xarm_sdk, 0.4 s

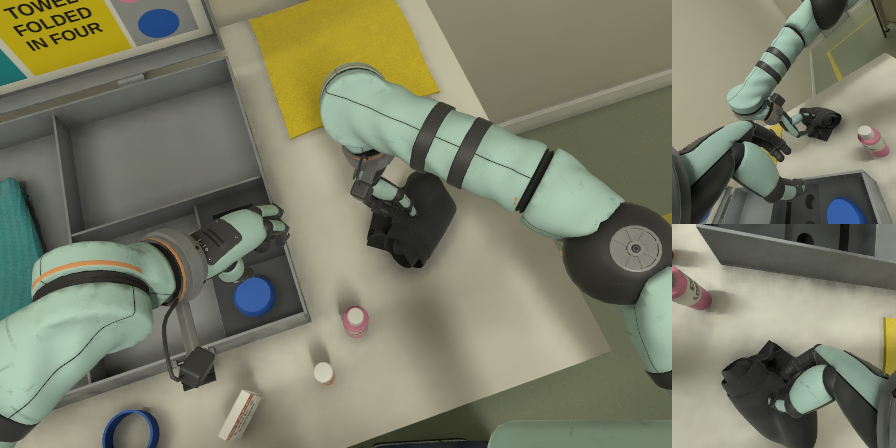R 544 69 40, -37 -68 -63, 29 56 -78, 12, tips 13 28 104, 17 52 105, 3 52 105. L 454 241 163, 11 -10 -99, -73 67 -15, 35, tips 12 -15 104, 18 -63 106, 3 -63 105. Base. Camera 283 148 666, 37 2 -93, -6 -100 -5
right.set_servo_cartesian([544.0, 69.3, 39.9, -128.9, -0.4, 151.8])
right.set_gripper_position(122)
right.move_thumb(12.7, 27.9, 104.5)
right.move_index(17.5, 51.7, 105.3)
right.move_middle(3.2, 52.4, 105.0)
left.set_servo_cartesian([454.3, 241.3, 162.7, -171.6, 0.0, -132.8])
left.set_gripper_position(369)
left.move_thumb(12.4, -15.5, 104.3)
left.move_index(17.9, -63.2, 105.5)
left.move_middle(3.5, -63.0, 105.1)
base.move(0.0, 0.0, 0.0)

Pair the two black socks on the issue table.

right.set_servo_cartesian([544.6, 69.7, 37.7, -137.5, -0.1, 151.8])
right.set_gripper_position(227)
right.move_thumb(12.7, 22.0, 104.2)
right.move_index(17.5, 55.6, 105.3)
right.move_middle(3.2, 56.1, 105.0)
left.set_servo_cartesian([454.4, 241.4, 162.7, -171.6, 0.0, -132.7])
base.move(-0.1, 0.1, 0.0)
